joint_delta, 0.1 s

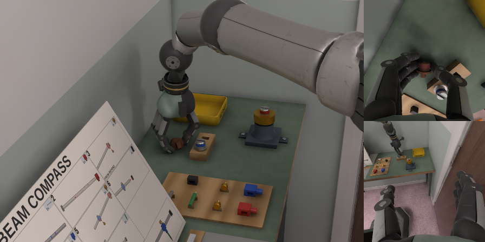R joints -5 55 44 137 -80 8 172, 464 -297 296, 65 58 -50, 68 -74 2, 126, tips 0 -75 145, 23 74 147, 0 74 147, -23 74 147. L joints 93 14 -133 42 -57 30 -149, 719 267 20, 7 0 -100, -10 -100 0, 23, tips 0 21 145, 23 -19 146, 0 -20 147, -23 -19 147. Torso joints 705. Base. Camera -457 796 778, 80 -37 -48, -43 -90 -2

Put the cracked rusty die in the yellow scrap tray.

L500500500501500500500483t500492497i500504499m500504499r500504499 B500500500
